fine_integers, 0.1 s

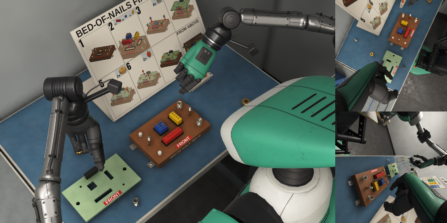R 464 -159 142, 41 19 -89, -35 94 4, 21, tips 15 22 124, 15 73 125, 6 43 74, -10 40 66, -21 39 59. L 415 194 206, -63 30 -71, -56 46 69, 19, tips 15 -23 124, 15 -70 125, 6 -44 75, -10 -40 66, -21 -39 60. Camera -102 498 1156, 42 -43 -80, -73 -68 -1
46425,-15914,14241,-4649,26418,1703,2111,1519,2176,12442,1488,7278,12521,595,4295,7389,-1007,4003,6580,-2122,3933,5922,41511,19368,20593,11610,-22664,-8313,1892,1482,-2301,12448,1526,-7026,12519,620,-4359,7458,-985,-3993,6574,-2095,-3947,5967

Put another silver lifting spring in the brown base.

46342,-15893,14139,-4650,26423,1699,2107,1516,2188,12443,1473,7227,12514,573,4345,7372,-1018,4080,6520,-2124,3896,5861,40994,18990,19385,10172,-24277,-7826,1857,1466,-2305,12450,1503,-7052,12520,538,-4361,7406,-988,-3996,6546,-2149,-3948,5974
